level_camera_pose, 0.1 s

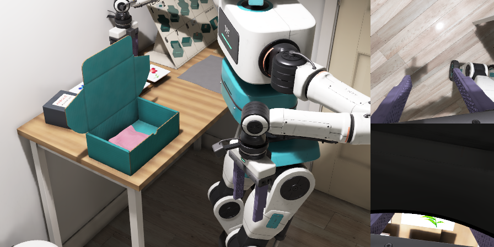R -244 1067 1974, 0 100 0, 55 0 84, 110. L 154 933 991, 0 100 0, -46 0 89, 78. Base. Camera 1106, 0 57 82, 100 0 0
R439767744500600500555500584110 L538733498500600500454500589078 B500500500

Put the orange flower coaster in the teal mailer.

R439767744500600500555500584089
